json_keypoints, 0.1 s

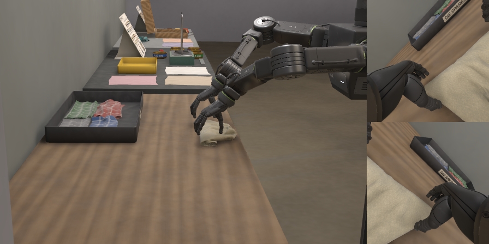R 574 -186 45, 0 0 -100, 100 0 0, 64, tips 12 1 105, 18 78 105, 3 78 105, -11 79 102, -23 79 90. L 571 24 45, 0 0 -100, -100 0 0, 65, tips 13 0 104, 18 -78 105, 3 -79 105, -10 -79 102, -24 -80 90. Base. Camera 722 1758 570, -3 -96 -27, -100 3 1
{"right": {"points": [574.5, -186.6, 165.5, 532.1, -186.6, 45.6, 616.5, -186.3, 45.4], "thumb": [12.2, 1.1, 104.6], "index": [18.0, 78.1, 105.4], "middle": [2.9, 78.0, 105.1], "ring": [-10.6, 78.6, 102.0], "little": [-22.9, 79.1, 90.2]}, "left": {"points": [571.2, 24.2, 165.3, 528.4, 23.9, 45.4, 613.9, 24.0, 45.3], "thumb": [12.9, -0.4, 104.1], "index": [17.5, -78.3, 105.0], "middle": [3.0, -78.8, 105.3], "ring": [-10.4, -79.1, 102.2], "little": [-23.7, -80.1, 89.8]}, "base": [0.0, 0.0, 0.000]}

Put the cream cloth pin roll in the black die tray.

{"right": {"points": [574.6, -186.1, 160.7, 532.3, -186.2, 40.7, 616.6, -185.9, 40.6], "thumb": [12.3, 1.0, 104.5], "index": [17.9, 78.3, 105.3], "middle": [3.0, 78.2, 105.1], "ring": [-10.5, 78.8, 102.0], "little": [-22.9, 79.2, 90.4]}, "left": {"points": [570.8, 24.5, 160.1, 527.9, 24.3, 40.2, 613.6, 24.4, 40.1], "thumb": [12.7, 0.2, 104.2], "index": [17.6, -78.7, 105.0], "middle": [3.0, -78.6, 105.3], "ring": [-10.4, -78.9, 102.3], "little": [-23.9, -79.7, 89.8]}}
